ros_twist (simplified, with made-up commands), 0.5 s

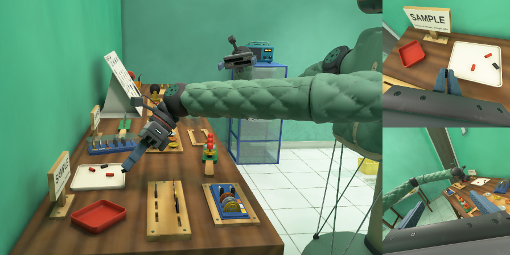R 595 -92 260, 38 92 -7, 90 -39 -19, 110. L 983 343 61, 65 25 -72, 8 -96 -27, 8. Base. Camera 961 1151 383, -16 -95 -27, -99 16 2

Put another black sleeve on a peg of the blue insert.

right_twist: {linear: {x: 0.000, y: 0.001, z: 0.000}, angular: {x: 0.00, y: 0.00, z: 0.00}}
right_gripper: {position: 0.110}
left_twist: {linear: {x: -0.130, y: 0.044, z: 0.015}, angular: {x: 0.51, y: 0.74, z: -0.75}}
left_gripper: {position: 0.000}
cmd_vel: {linear: {x: 0.000, y: 0.000}, angular: {z: 0.000}}
